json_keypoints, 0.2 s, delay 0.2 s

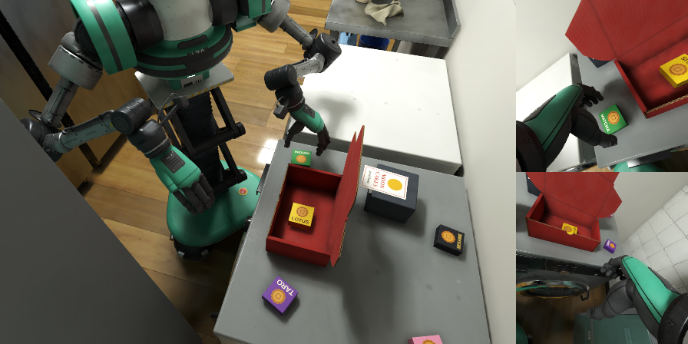R 434 -193 128, -2 8 -100, 97 24 0, 78, tips 15 0 125, 21 93 125, 4 93 126, -13 94 121, -27 94 108. L 434 147 71, -1 -13 -99, -71 -70 10, 78, tips 15 0 125, 21 -93 126, 4 -94 125, -12 -94 122, -28 -95 107. Base. Camera 846 -299 720, -50 35 -79, 57 82 0
{"right": {"points": [436.0, -202.4, 247.7, 386.3, -205.0, 128.0, 481.4, -181.1, 128.1], "thumb": [15.2, 0.0, 124.6], "index": [21.1, 93.0, 125.5], "middle": [3.9, 92.9, 125.5], "ring": [-12.8, 93.9, 121.4], "little": [-27.5, 93.7, 107.6]}, "left": {"points": [436.2, 162.0, 189.9, 399.6, 112.6, 75.7, 469.3, 181.0, 66.0], "thumb": [15.2, -0.2, 124.8], "index": [20.9, -93.2, 125.6], "middle": [4.1, -93.5, 125.3], "ring": [-12.4, -93.9, 121.6], "little": [-28.1, -95.3, 107.0]}, "base": [0.0, 0.0, 0.000]}

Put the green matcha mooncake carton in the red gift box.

{"right": {"points": [435.9, -202.4, 248.0, 386.3, -204.9, 128.3, 481.2, -181.1, 128.5], "index": [21.0, 92.9, 125.4], "middle": [3.9, 93.1, 125.5], "ring": [-12.7, 93.4, 121.4], "little": [-27.8, 94.5, 107.1]}, "left": {"points": [434.8, 160.9, 188.5, 397.2, 109.8, 75.5, 465.5, 179.2, 63.9], "thumb": [15.3, -0.2, 124.9], "index": [20.9, -92.5, 125.6], "middle": [4.1, -93.6, 125.3], "ring": [-12.4, -93.7, 121.6], "little": [-28.0, -95.8, 107.0]}, "base": [-0.1, 0.0, 0.000]}
